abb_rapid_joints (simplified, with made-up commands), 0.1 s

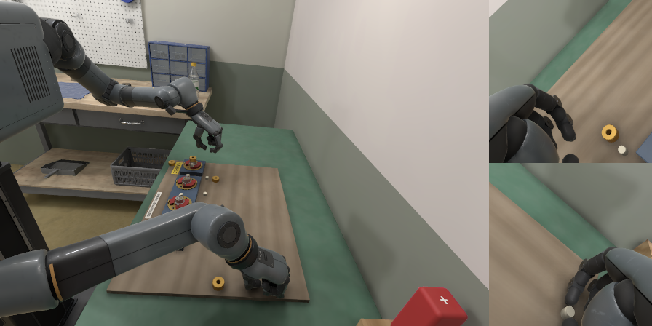R joints 27 31 -36 83 17 -58 41, 664 -201 13, 2 0 -100, 100 0 2, 5, tips 17 30 108, 25 61 109, 6 44 75, -13 40 67. L joints -1 50 -17 129 34 -68 24, 500 246 108, 0 0 -100, -96 29 0, 5, tips 17 -31 107, 25 -62 109, 6 -43 74, -13 -40 67. Torso joints 743. Base. Camera 558 -513 512, 8 86 -51, 99 -4 10
T_ROB_R: MoveAbsJ [27.0,31.1,-36.1,83.4,16.6,-57.6,41.2], v10, fine, tool0;
T_ROB_R: g_MoveTo 5.3;
T_ROB_R: Set_thumb [17.4,30.3,107.7];
T_ROB_R: Set_index [25.2,60.6,109.4];
T_ROB_R: Set_middle [5.6,43.6,74.7];
T_ROB_R: Set_ring [-13.1,40.0,66.8];
T_ROB_L: MoveAbsJ [-1.1,50.1,-16.6,128.5,34.1,-68.1,23.6], v10, fine, tool0;
T_ROB_L: g_MoveTo 4.8;
T_ROB_L: Set_thumb [17.3,-31.1,107.4];
T_ROB_L: Set_index [25.3,-61.6,108.9];
T_ROB_L: Set_middle [5.6,-43.3,74.5];
T_ROB_L: Set_ring [-13.1,-40.5,66.5];
Set_torso [743.0];
Set_base [0.0,0.0,0.0];

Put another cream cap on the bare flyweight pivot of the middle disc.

T_ROB_R: MoveAbsJ [26.9,31.0,-36.3,82.9,16.4,-57.1,41.2], v20, fine, tool0;
T_ROB_R: g_MoveTo 1.8;
T_ROB_R: Set_thumb [17.4,31.7,107.7];
T_ROB_R: Set_index [25.2,54.6,109.4];
T_ROB_R: Set_middle [5.6,43.6,74.1];
T_ROB_R: Set_ring [-13.1,39.9,66.9];
T_ROB_L: MoveAbsJ [-1.0,50.1,-16.6,128.5,34.1,-68.1,23.5], v10, fine, tool0;
T_ROB_L: g_MoveTo 5.0;
T_ROB_L: Set_thumb [17.3,-30.6,107.9];
T_ROB_L: Set_index [25.0,-61.5,108.8];
T_ROB_L: Set_middle [5.6,-43.3,74.6];
T_ROB_L: Set_ring [-13.2,-40.4,66.6];
Set_base [-0.1,0.0,0.0];
